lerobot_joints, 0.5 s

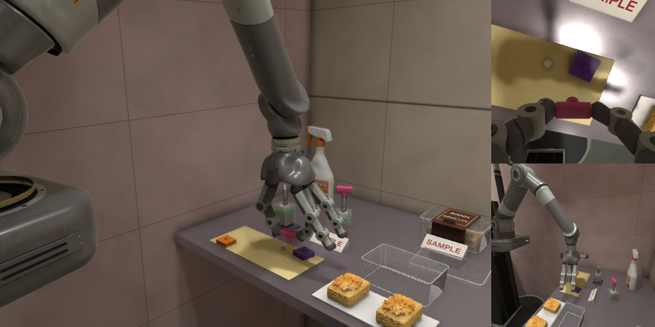R joints 18 44 9 102 -27 41 82, 601 -121 81, 0 -5 -100, -1 -100 5, 36, tips 0 -31 176, 30 108 169, 0 29 178, -30 106 172. Torso joints 771. Camera -133 -489 454, 81 53 -26, 54 -84 -2
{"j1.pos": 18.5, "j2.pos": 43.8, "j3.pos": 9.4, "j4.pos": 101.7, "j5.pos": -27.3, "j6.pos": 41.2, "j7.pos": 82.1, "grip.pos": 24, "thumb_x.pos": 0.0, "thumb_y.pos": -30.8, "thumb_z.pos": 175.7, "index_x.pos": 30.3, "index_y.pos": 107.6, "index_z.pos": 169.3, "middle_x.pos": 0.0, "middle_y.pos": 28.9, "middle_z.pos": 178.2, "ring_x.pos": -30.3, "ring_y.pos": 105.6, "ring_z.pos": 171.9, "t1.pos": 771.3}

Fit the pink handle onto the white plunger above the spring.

{"j1.pos": 17.5, "j2.pos": 45.3, "j3.pos": 14.3, "j4.pos": 92.3, "j5.pos": -32.4, "j6.pos": 50.8, "j7.pos": 63.9, "grip.pos": 13, "thumb_x.pos": 0.0, "thumb_y.pos": -14.7, "thumb_z.pos": 170.8, "index_x.pos": 30.3, "index_y.pos": 94.5, "index_z.pos": 176.6, "middle_x.pos": 0.0, "middle_y.pos": 4.6, "middle_z.pos": 169.1, "ring_x.pos": -30.3, "ring_y.pos": 108.2, "ring_z.pos": 170.5, "t1.pos": 771.3}
